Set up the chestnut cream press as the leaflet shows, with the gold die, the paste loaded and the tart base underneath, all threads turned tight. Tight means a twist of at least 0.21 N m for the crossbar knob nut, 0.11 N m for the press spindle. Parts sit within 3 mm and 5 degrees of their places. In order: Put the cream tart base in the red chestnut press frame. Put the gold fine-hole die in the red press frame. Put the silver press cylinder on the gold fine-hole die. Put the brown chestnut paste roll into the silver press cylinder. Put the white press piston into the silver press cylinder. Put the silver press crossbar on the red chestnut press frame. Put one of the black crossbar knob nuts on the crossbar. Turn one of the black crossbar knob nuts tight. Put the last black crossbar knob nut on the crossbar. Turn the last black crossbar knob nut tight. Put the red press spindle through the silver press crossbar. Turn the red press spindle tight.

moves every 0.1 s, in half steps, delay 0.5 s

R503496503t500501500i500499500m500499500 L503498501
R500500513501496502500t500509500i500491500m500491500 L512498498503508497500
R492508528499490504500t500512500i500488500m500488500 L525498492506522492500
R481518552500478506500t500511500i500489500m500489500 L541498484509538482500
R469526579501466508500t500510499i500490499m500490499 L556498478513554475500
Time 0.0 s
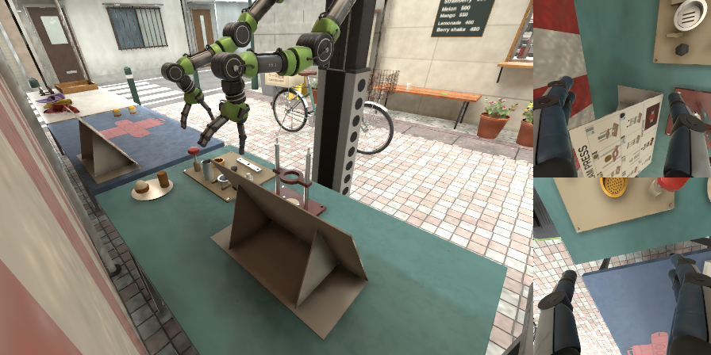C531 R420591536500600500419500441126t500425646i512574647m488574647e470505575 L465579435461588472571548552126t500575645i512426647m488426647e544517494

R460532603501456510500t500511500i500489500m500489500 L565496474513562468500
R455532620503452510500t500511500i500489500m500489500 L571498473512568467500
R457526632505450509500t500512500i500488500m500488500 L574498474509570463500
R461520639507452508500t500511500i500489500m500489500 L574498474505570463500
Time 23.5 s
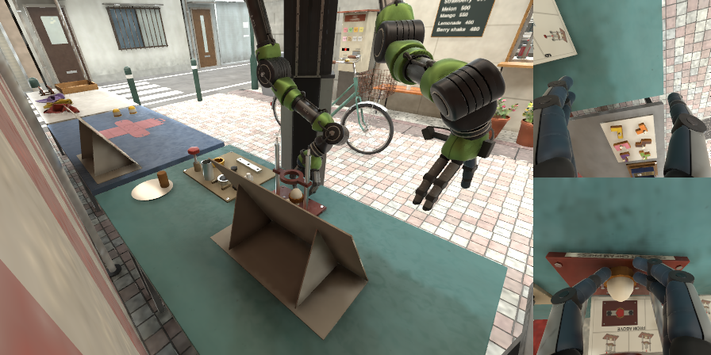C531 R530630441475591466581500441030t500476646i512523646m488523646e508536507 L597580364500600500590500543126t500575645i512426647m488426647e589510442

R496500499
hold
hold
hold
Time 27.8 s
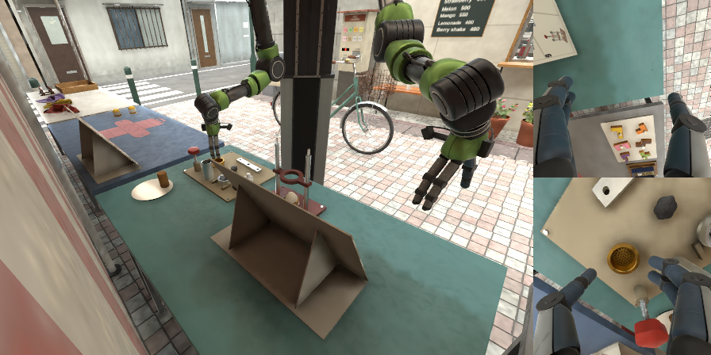C531 R441617509500600500510500401072t500455646i512544647m488544646e506538546 L597580364500600500590500543126t500575645i512426647m488426647e589510442

R501532502
R501520502
hold
hold
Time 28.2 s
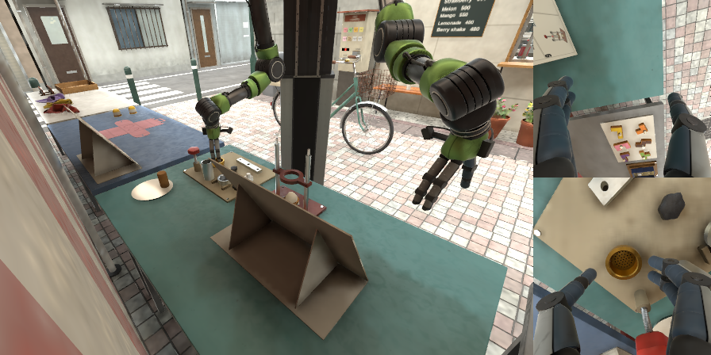C531 R441623509500600500511500401072t500455646i512544647m488544646e505538546 L597580364500600500590500543126t500575645i512426647m488426647e589510442

hold
hold
Rt500505500i500495500m500495500
hold
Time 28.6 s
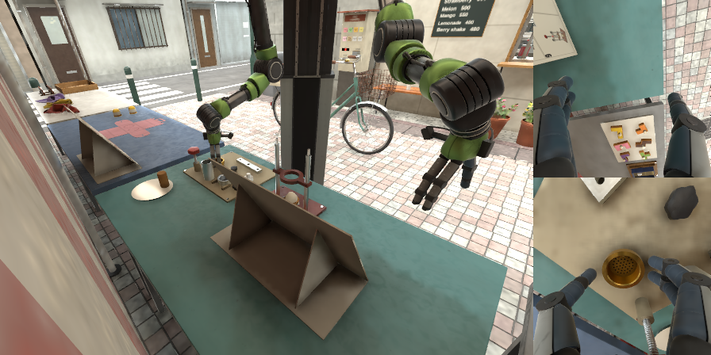C531 R441628509500600500511500401072t500455646i512544647m488544646e504539544 L597580364500600500590500543126t500575645i512426647m488426647e589510442

Ri500495500m500495500
Rt500505500i500495500m500495500
Rt500505500i500495500m500495500
Rt500505500i500495500m500495500
Rt500505500i500495500m500495500
Rt500505500i500501500m500495500
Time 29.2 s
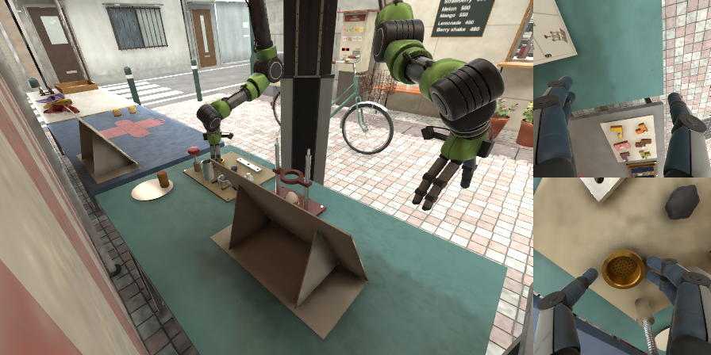C531 R441628509500600500511500401066t500458646i512541647m488541646e503539544 L597580364500600500590500543126t500575645i512426647m488426647e589510442

Rt500503499i500498500m500498500
Rt500508498i500494499m500495499
Rt500513497i500489498m500491498
Rt500513497i500488498m500489498
R501492502500498500500t500513497i500488498m500489498
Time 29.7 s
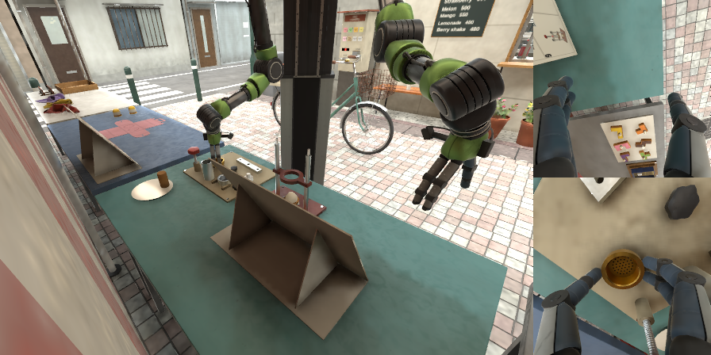C531 R441628509500600500511500401054t500464646i512536647m488535647e503539544 L597580364500600500590500543126t500575645i512426647m488426647e589510442

R501480502501494497500
R507468489501480497500
R517460469503462495500m500489498
R533454441504448492500
R547452413502440493500
R557454391501442496500
